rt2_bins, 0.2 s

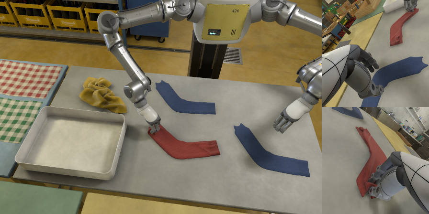R 587 -368 19, 10 8 -99, 74 66 13, 7, tips 16 32 135, 25 55 136, 6 57 135, -12 57 132. L 665 203 176, -1 -1 -100, -59 81 0, 44, tips 14 -21 134, 25 -81 135, 7 -81 135, -11 -81 131. Base. Camera 1276 -343 1065, -62 1 -79, 0 100 1

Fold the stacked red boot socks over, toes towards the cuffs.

0 128 129 128 128 128 128 255 128 131 128 128 127 128 128 125 128 128 126 128 128 128 128 128 128 128 145 128 128 128 128 128 128 128 128 128 128 128 128 128 128 128
